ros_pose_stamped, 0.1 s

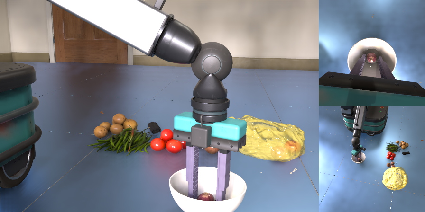R 88 -661 34, 0 0 -100, -34 -94 0, 48. Camera -504 -694 362, 95 21 -23, 22 -98 0
pose: {position: {x: 0.0882, y: -0.6607, z: 0.0337}, orientation: {x: 0.985, y: -0.173, z: 0.000, w: 0.001}}
gripper: {position: 0.0477}

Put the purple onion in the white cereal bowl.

pose: {position: {x: 0.0882, y: -0.6607, z: 0.0455}, orientation: {x: 0.985, y: -0.173, z: 0.000, w: 0.001}}
